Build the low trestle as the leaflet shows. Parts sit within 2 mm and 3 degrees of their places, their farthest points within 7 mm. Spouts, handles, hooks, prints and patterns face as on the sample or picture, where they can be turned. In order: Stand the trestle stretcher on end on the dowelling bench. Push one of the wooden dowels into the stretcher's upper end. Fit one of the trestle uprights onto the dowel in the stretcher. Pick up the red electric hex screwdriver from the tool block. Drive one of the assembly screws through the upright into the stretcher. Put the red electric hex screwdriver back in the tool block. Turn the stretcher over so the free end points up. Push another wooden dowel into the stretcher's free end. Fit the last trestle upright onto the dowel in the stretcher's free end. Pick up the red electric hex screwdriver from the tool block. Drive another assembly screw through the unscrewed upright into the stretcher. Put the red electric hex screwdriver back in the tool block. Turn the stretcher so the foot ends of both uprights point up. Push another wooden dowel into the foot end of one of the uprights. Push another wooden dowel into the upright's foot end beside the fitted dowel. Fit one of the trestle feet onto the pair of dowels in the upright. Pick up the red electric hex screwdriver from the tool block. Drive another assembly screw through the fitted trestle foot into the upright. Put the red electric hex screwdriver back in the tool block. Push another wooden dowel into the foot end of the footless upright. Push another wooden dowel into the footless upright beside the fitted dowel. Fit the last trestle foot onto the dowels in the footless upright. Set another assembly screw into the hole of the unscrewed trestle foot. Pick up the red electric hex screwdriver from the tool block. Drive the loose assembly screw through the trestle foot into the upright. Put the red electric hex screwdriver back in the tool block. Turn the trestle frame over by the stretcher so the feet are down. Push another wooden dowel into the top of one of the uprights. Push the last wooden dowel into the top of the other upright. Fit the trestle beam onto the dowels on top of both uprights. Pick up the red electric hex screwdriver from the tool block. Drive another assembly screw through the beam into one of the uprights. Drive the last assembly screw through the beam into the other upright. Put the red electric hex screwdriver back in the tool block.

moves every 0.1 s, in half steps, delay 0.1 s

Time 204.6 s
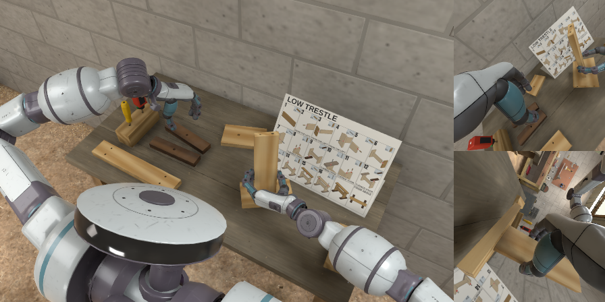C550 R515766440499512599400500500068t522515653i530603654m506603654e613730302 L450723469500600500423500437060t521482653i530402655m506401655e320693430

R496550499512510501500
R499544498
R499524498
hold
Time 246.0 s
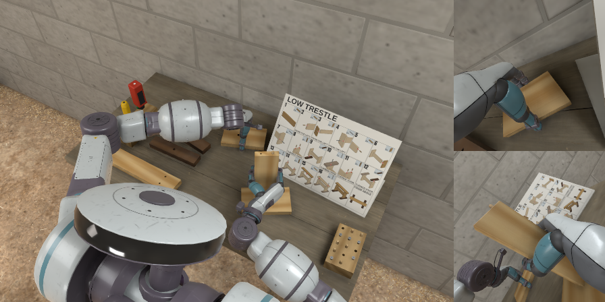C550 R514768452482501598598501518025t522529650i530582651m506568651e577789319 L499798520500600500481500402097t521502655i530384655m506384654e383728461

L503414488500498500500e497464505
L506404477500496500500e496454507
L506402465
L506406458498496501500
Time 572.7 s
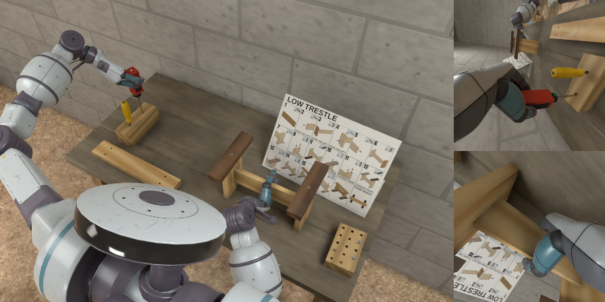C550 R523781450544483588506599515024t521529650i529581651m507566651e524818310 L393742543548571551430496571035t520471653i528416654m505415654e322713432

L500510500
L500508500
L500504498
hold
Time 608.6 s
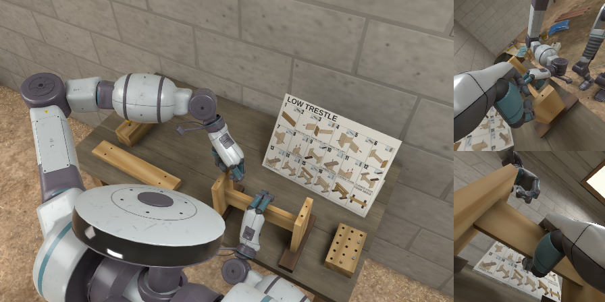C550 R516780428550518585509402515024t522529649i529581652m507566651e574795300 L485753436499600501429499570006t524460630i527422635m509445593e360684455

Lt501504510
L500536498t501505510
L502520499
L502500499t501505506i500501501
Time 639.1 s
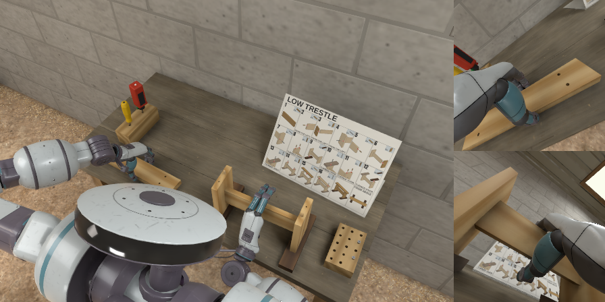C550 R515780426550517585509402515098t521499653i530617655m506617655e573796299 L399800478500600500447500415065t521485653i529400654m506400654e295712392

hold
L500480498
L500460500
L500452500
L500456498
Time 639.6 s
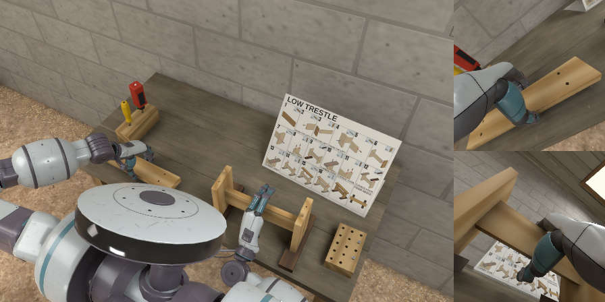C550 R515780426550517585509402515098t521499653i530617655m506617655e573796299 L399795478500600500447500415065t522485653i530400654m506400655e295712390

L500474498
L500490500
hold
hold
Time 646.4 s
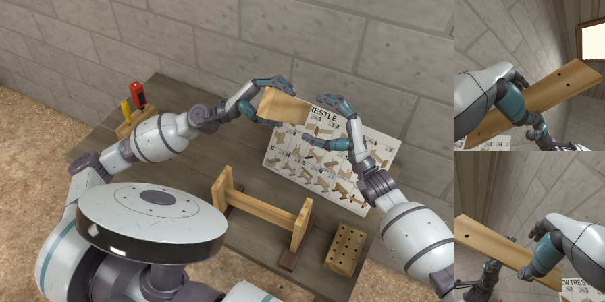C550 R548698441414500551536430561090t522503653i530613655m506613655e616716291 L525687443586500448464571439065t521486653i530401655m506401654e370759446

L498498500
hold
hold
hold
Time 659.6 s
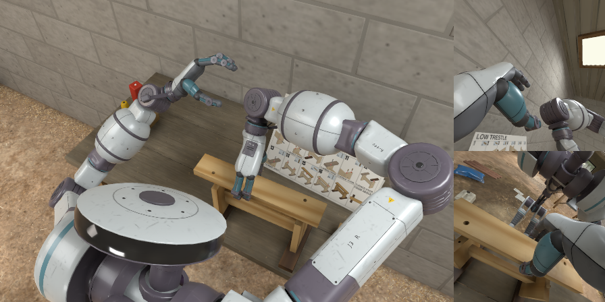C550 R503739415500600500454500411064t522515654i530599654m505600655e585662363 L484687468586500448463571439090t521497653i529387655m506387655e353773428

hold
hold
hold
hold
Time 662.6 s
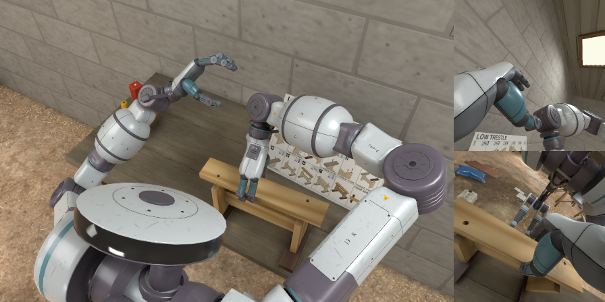C550 R506748419502600499453500412064t521514653i530599654m506600655e584667366 L484687468586500448464571439090t521497653i529387655m506387655e353773428

R502520499
R502524500
R502528500
R502530499
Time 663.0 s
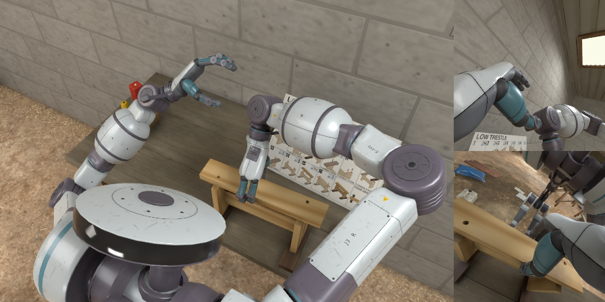C550 R506750419502600499453500412064t521514653i530599654m506600654e585668366 L484687467586500448464571439090t521497653i529387655m506387655e353773428

R502534499
R502536500
R502538500
hold
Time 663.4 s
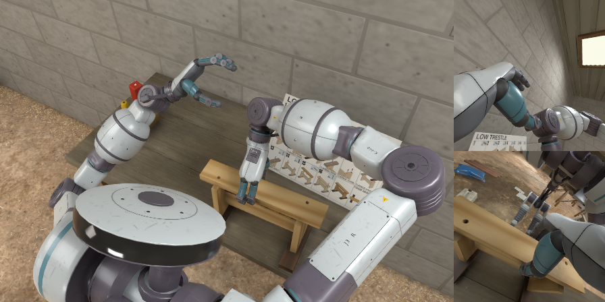C550 R506752419502600499453500412065t521514653i530599654m506599654e585669367 L484687467586500448464571439090t521497653i529387655m506387655e353773428

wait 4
R502518499
R502510499
R502504500
R502498500t504543491i500474495m500485497
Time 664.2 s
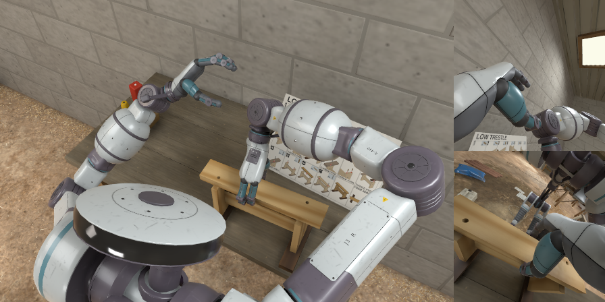C550 R506752419502600499453500412065t521514653i530599654m506599654e585669367 L484687468586500448464571439090t521497653i529387655m506387655e353773428

Rt501515499i500491499m500495499
R500498498t500499500i500499500m500499500
Ri500501500m500501500
R502498500t500500499
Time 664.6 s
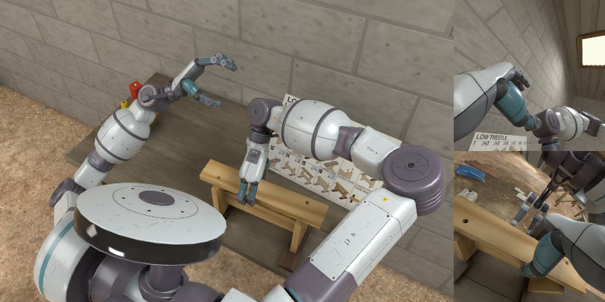C550 R506752419502600499453500412069t521511653i530600654m505600655e585669366 L484687468586500448464571439090t521497653i529387655m506387655e353773428

Rt500501500i500501500m500501500
Rt500498500i500502500m500502500
Rt501495500i500506500m500507500
Rt501493500i500510500m500510500
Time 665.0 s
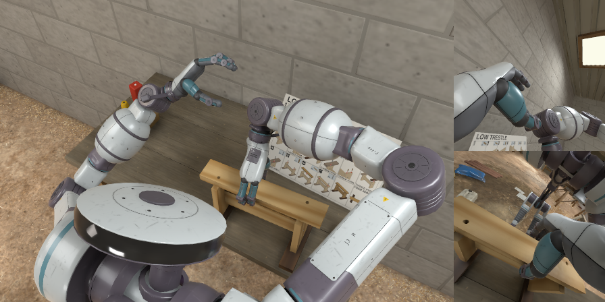C550 R507752419502600499453500412077t521508653i530605655m505606655e585669366 L484687468586500448463571439090t521497653i529387655m506387655e353773428

Ri500511500m500511500
Ri500506500m500506500
Rt500499500i500501500m500501500
Rt500501500i500498500
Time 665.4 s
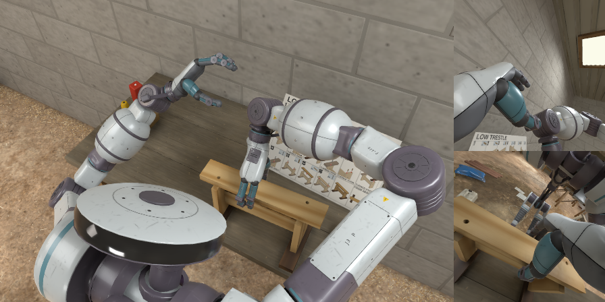C550 R507752419502600499453500412087t521504653i530611655m505612655e585669366 L484687468586500448463571439090t521497653i529387655m506387655e353773428

Rm500498500
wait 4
R500502500
hold
R500502500
hold
hold
hold
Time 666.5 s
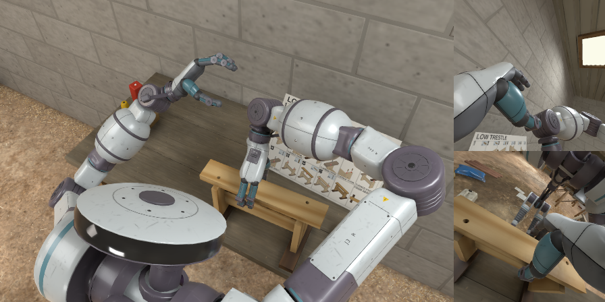C550 R507752419502600499453500412087t521504653i530611655m505612655e585669366 L484687468586500448463571439090t521497653i529387655m506387655e353773428

R500486500
R500472500
R500458500e496474493
R500452500e494470492
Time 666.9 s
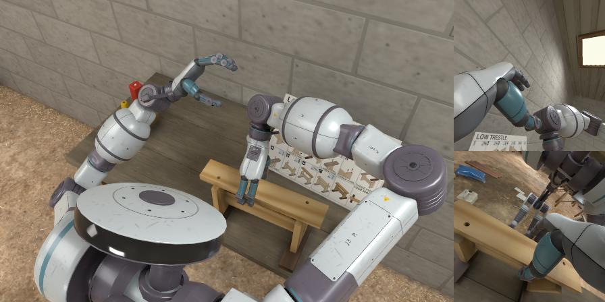C550 R507747419502600499453500412087t521504653i530611655m505612655e585666365 L484687468586500448463571439090t521497653i529387655m506387655e353773428

R500456500
R500470500
R500486500
R500496500
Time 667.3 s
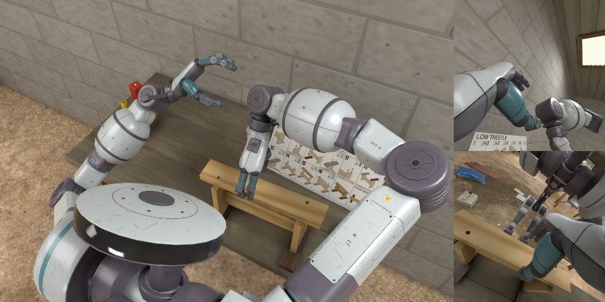C550 R507740419502600499453500412087t521504653i530611655m505612655e584662364 L484687468586500448464571439090t521497653i529387655m506387655e353773428

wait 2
B499500500
B490500500
B475500499
B462501499
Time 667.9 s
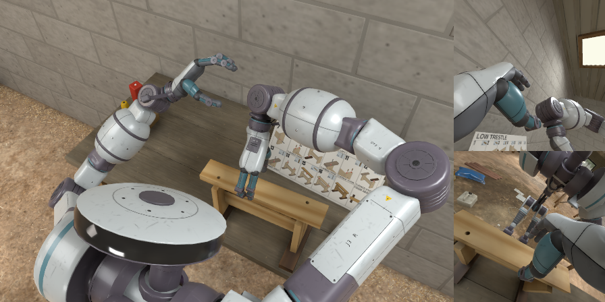C550 R506741418502600498453499412087t521504653i530611655m505612655e582663360 L483688467586500448463570439090t521497653i529387655m506387655e351773424

B457501499
B462500499
B477500499
hold
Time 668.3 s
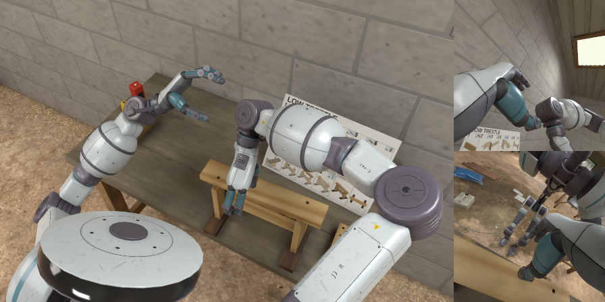C550 R495739400503600500453501412086t521505653i530611655m505612655e574662346 L472685448586500448464571440090t521497653i529387655m506387655e343773411

R510510517
hold
hold
hold
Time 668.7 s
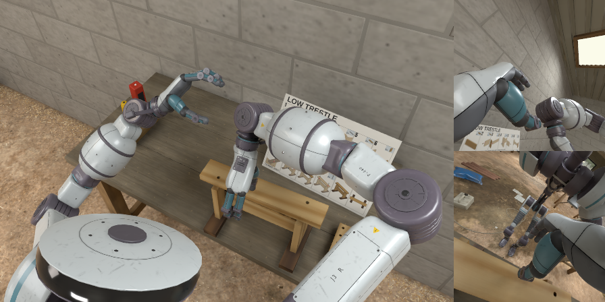C550 R498741403502600498453499412086t521504653i530611655m505612655e574663347 L475688452585500448463570439090t521497653i529387655m506387655e344773412

hold
hold
hold
hold
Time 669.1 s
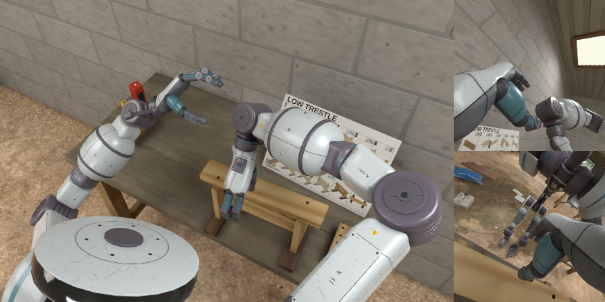C550 R497740402502600499453500412086t521505653i530611655m505612655e574662347 L474687451585500448463571439090t521497653i529387655m506387655e343773412

hold
R514492491502500507500t500498501i500502500m500502500
R532486485503502515500t500494501i500506500m500506500
R555482478504504526500t500495500
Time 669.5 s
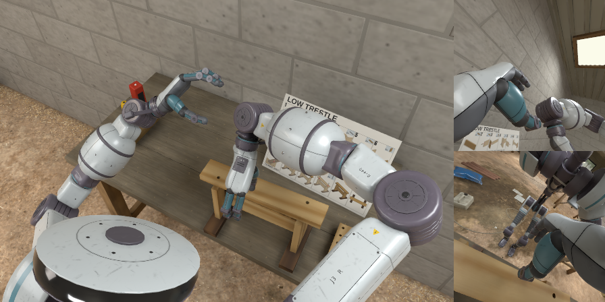C550 R500738401497600500452499412092t521502654i530614655m505614655e578664342 L474687451585500448463571439090t521497653i529387655m506387655e343773412

R571476472505504532500
R578474467504504536500e568538405
R576474465506504536500
R569482463506508536500
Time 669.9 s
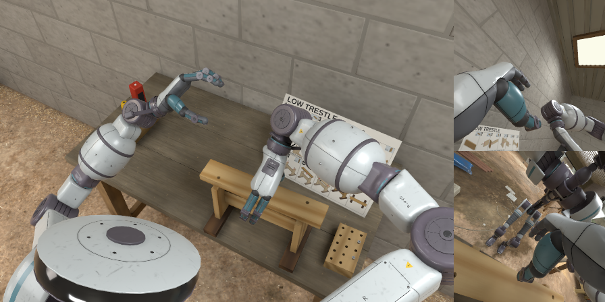C550 R513733395474597504451491413098t521499653i530617655m505618655e593672322 L474687451585500448463571439090t521497653i529387655m506387655e343773412

R563490460506510536500
R554502455506512534500
R543514451505516532500e534546401
R533522448505518532500
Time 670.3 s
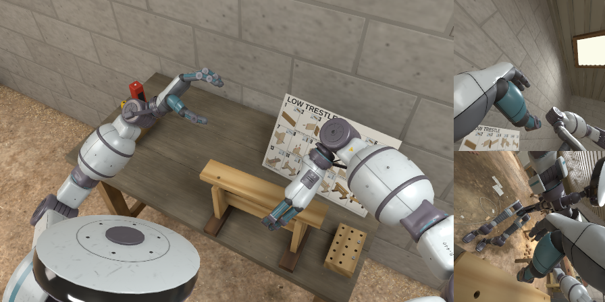C550 R525732385448585513447480418098t521499653i530617655m505618655e602684299 L474687451585500448463571439090t521497653i529387655m506387655e343773412

R529526447505518532500
R522530450505520532500
R511530453503522532500
R495532460501524529500
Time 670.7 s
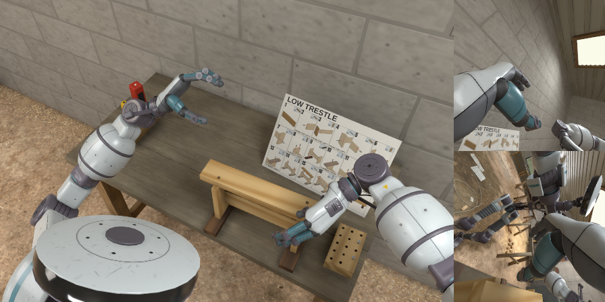C550 R529737376434571524441471425098t521499653i530617655m505618655e606695277 L474687451585500448463571439090t521497653i529387655m506387655e343773412

R481534467499524529500
R470534472497524528500
R464536477497526528500
R462538479498526526500
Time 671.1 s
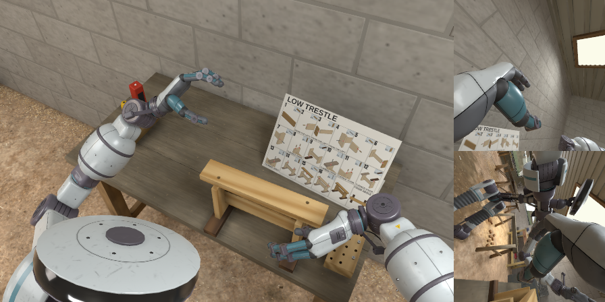C550 R523744369426555538435455438098t521499653i530617655m505618655e606704262 L474687451585500448463571439090t521497653i529387655m506387655e343773412

R460538478498526526500
R458536480497528528500
R454536485495528528500e491524461
R449538490494528525500e492522471
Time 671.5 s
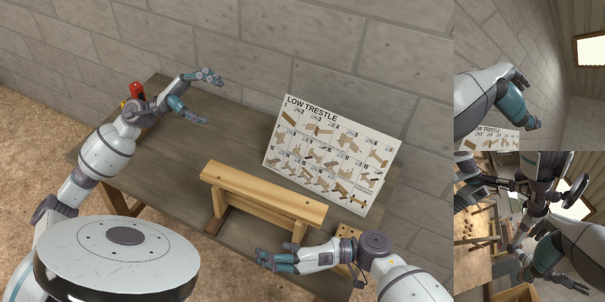C550 R515751365425543551434442452098t521499653i530617655m505618655e604710251 L474687451585500448463571439090t521497653i529387655m506387655e343773412

R446538495494528525500e494524484
R443538499494528525500e495532488
R440536500492526525500
R442536502492526525500
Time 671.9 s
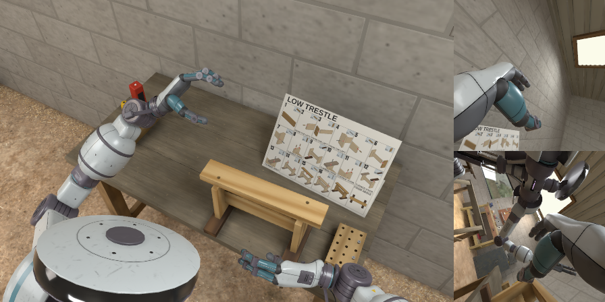C550 R503759365430532564438428469098t521499653i530617655m505618655e603717249 L474687451585500448463571439090t521497653i529387655m506387655e343773412

R445532507496528526500
R449526515500528527500
R451520523502528525500
R456514530504528526500
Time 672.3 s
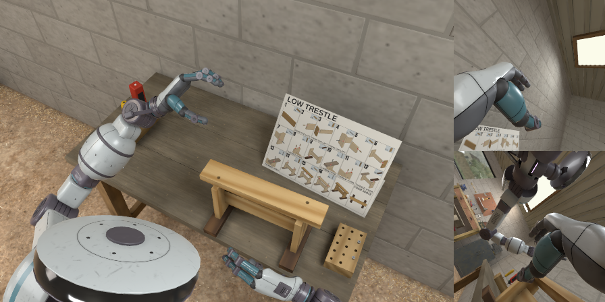C550 R492764368440522577448416483098t521499653i530617655m505618655e601729252 L474687451585500448463571439090t521497653i529387655m506387655e343773412

R459510535506528526500
R460508538508528525500e478590540
R464508537508530525500e470594540
R475510537507532524500e466592531
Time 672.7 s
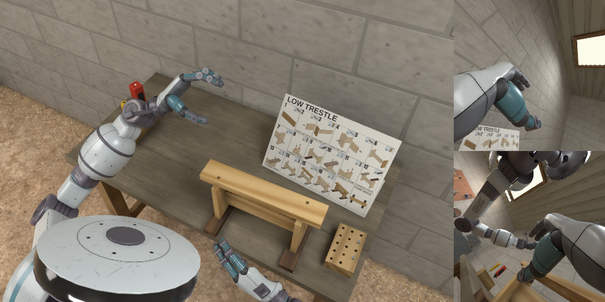C550 R484766376454509588461408489098t521499653i530617655m505618655e597748260 L474687451585500448463571439090t521497653i529387655m506387655e343773412

R487512536505534522500
R502516533502534519500
R515518532500536516500
R523516534499538514500
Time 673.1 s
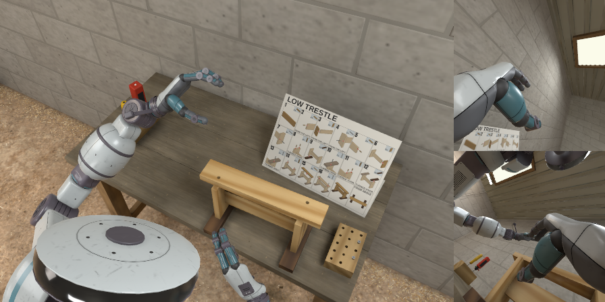C550 R484769384476502597474404495098t521499653i530617655m505618655e589765262 L474687451585500448463571439090t521497653i529387655m506387655e343773412

R527516535499538514500e463560510
R527518533499536514500e462558513
R527518533499536514500e456560514
R527516535497538514500e451562517
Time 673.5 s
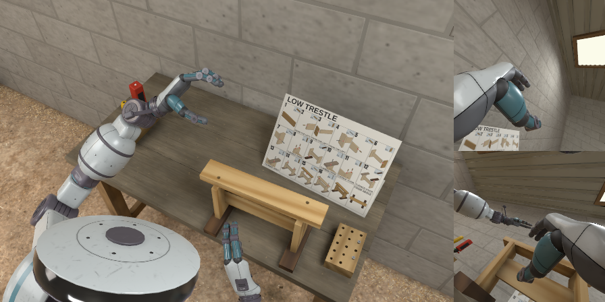C550 R491773391501502600483401502098t521499653i530617655m505618655e580777264 L474687451585500448463571439090t521497653i529387655m506387655e343773412

R528516536497538514500e448562520
R528518536499538514500e445564524
R526516537499538514500e442562529
R526516537497536514500
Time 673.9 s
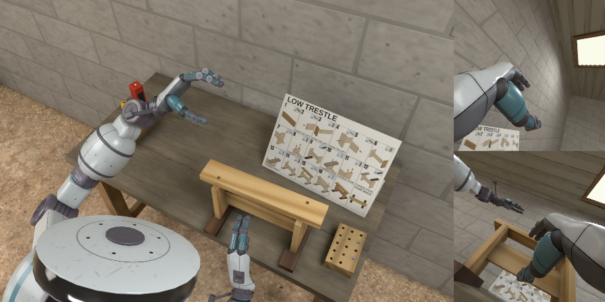C550 R499778399531506595496400508098t521499653i530617655m505618655e570789269 L474687451585500448463571439090t521497653i529387655m506387655e343773412

R525514535497534514500
R523506534500524510500
R517498531501512504500
R511496521
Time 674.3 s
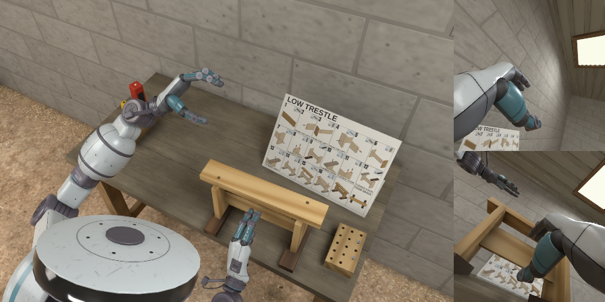C550 R504780405545510589505401509098t521499653i530617655m505618655e561797274 L474687451585500448463571439090t521497653i529387655m506387655e343773412

R504498507500502500500
R500498500
hold
hold
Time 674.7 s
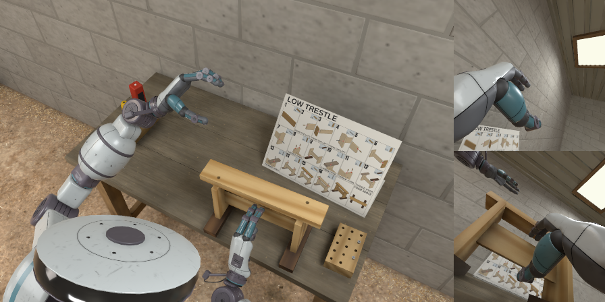C550 R505779407547510588505401509098t521499653i530617655m505618655e561797275 L474687451585500448463571439090t521497653i529387655m506387655e343773412

hold
hold
R507496514e505496514
R511492529e507494524
R517496539500498502500e506496526
